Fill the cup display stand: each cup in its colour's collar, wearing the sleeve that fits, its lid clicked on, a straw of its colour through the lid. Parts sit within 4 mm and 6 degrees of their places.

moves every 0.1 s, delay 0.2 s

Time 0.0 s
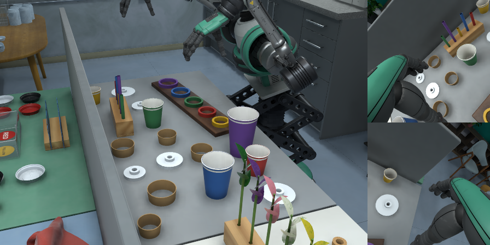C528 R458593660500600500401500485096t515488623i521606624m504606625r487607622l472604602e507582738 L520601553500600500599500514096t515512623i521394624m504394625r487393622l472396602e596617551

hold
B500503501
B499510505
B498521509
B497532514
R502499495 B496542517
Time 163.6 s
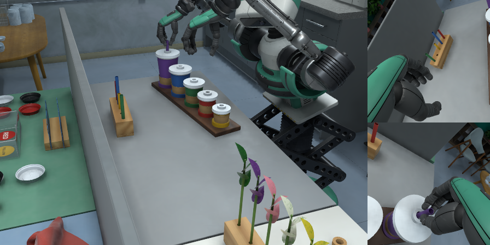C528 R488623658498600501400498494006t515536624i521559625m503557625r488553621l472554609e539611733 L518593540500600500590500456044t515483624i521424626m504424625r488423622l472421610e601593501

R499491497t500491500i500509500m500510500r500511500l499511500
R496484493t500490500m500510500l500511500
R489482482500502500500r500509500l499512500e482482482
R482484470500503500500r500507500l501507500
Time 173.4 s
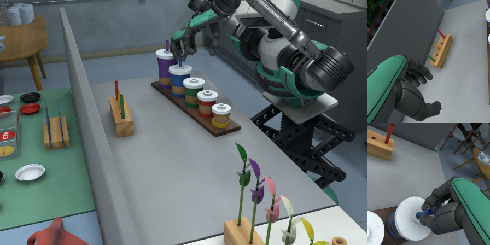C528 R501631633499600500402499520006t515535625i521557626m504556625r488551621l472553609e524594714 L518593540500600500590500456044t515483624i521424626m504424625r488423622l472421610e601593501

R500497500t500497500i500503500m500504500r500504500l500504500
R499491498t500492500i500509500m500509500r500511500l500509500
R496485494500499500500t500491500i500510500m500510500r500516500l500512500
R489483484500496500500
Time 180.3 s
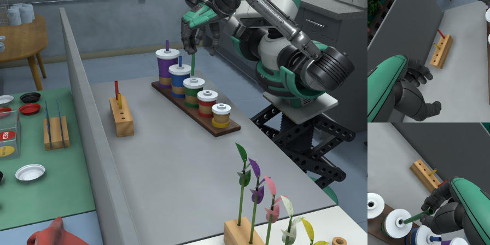C528 R515608610500600500416500445005t515537624i521556625m504557624r488552622l473554610e521588704 L518593540500600500590500456044t515483624i521424626m504424625r488423622l472421610e601593501

R504503497
R502506499
R501509500
R500512501
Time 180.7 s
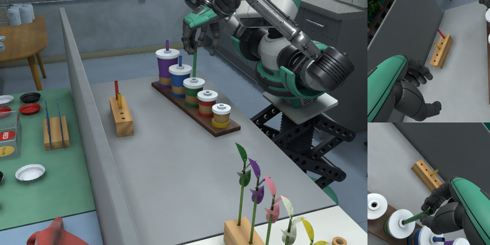C528 R516609609500600500416500445005t515537624i521556625m504557624r488552622l473554610e521587702 L518593540500600500590500456044t515483624i521424626m504424625r488423622l472421610e601593501

R500513501
R500509501
R500503500
hold
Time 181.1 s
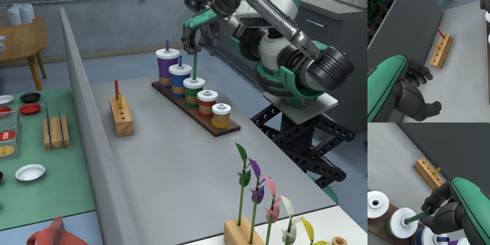C528 R516614609500600500416500445005t515537624i521556625m504557624r488552622l473554610e520589703 L518593540500600500590500456044t515483624i521424626m504424625r488423622l472421610e601593501

hold
R499507501499500499500
R498516502
R498524503498500498500
R498527503497500498500e501513512
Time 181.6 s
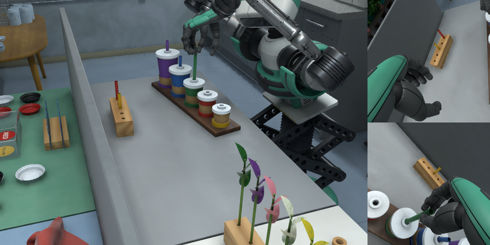C528 R516615609500600500416500445005t515537624i521556625m504557624r488552622l473554610e520590704 L518593540500600500590500456044t515483624i521424626m504424625r488423622l472421610e601593501

R499528503
R499528502498500499500
R500524501
R500520501
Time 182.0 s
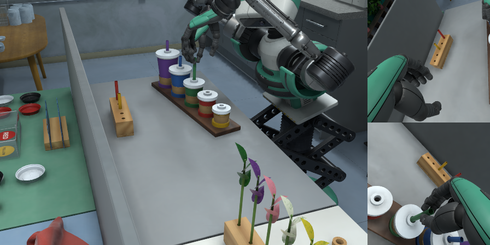C528 R515626610503600497416501445005t515537624i521556625m504557624r488552622l473554610e520595708 L518593540500600500590500456044t515483624i521424626m504424625r488423622l472421610e601593501

R500514500
R500510500
hold
hold
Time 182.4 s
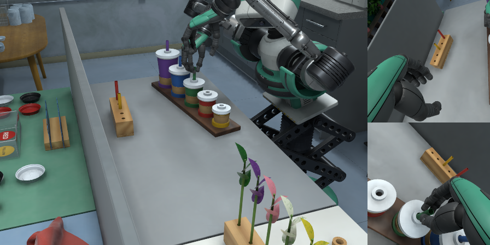C528 R515635610503600496416501445005t515537624i521556625m504557624r488552622l473554610e519599710 L518593540500600500590500456044t515483624i521424626m504424625r488423622l472421610e601593501

hold
hold
R500500500m500499500
R499501500t500501500i500499500
Rt500499500i500501500m500501500r500501500l500501500
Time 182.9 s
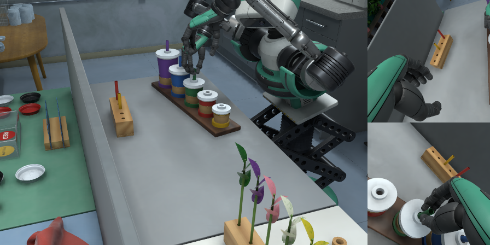C528 R515636610503600496416501445005t515537624i521556625m504557624r488552622l473554610e519600710 L518593540500600500590500456044t515483624i521424626m504424625r488423622l472421610e601593501

Rt500498500i500502500r500502500l500502500
R501499501t500498500i500503500m500502500r500503500l500503500
R500497501t500497500i500503500m500503500r500503500l500503500
R499488500t500494500i500507500m500506500r500508500l500506500
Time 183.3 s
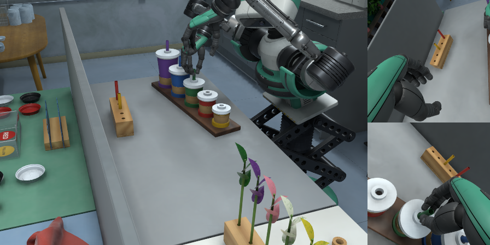C528 R515636610503600496416501445008t515535624i521557625m504558625r488553621l473555610e519600710 L518593540500600500590500456044t515483624i521424626m504424625r488423622l472421610e601593501

R495478499500501500500t500490500i500510500m500511500r500513500l500511500
R487473497500503500500t500492500i500509500m500508501l500509500
R477474496501505500500r500509500l501508500e499488490
R465479494501507500500l500506500e497490488
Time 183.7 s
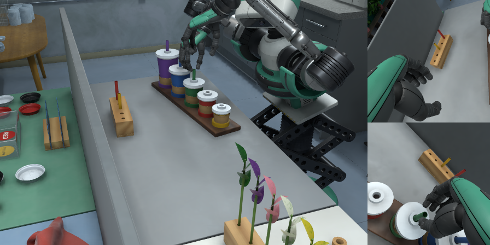C528 R513630610503600496416500446023t515528624i521566625m504567625r488563621l472564610e519599709 L518593540500600500590500456044t515483624i521424626m504424625r488423622l472421610e601593501

R455485492501509501500e495492485
R449493491501510501500
R446497491501511501500
R446501492501511501500
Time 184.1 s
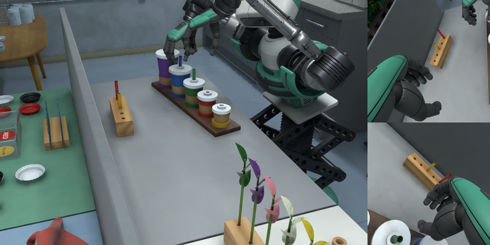C528 R498622607503600497411501455029t515525624i521569625m504569626r488569621l473571610e518595705 L518593540500600500590500456044t515483624i521424626m504424625r488423622l472421610e601593501

R446503491501511502500
R447505491501511502500
R447507491501511501500
R447508491501511501500
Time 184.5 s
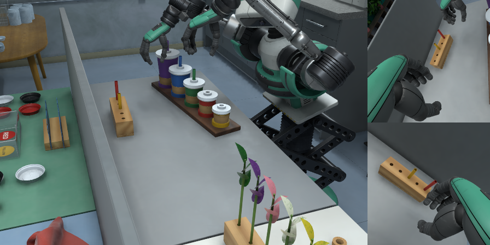C528 R475623603502600498405501469029t515525624i521569625m504569626r488569621l472571610e514595696 L518593540500600500590500456044t515483624i521424626m504424625r488423622l472421610e601593501

R447510491501511502500e494501470
R449512491501511502500
R454514492501510501500
R466515494500507501500
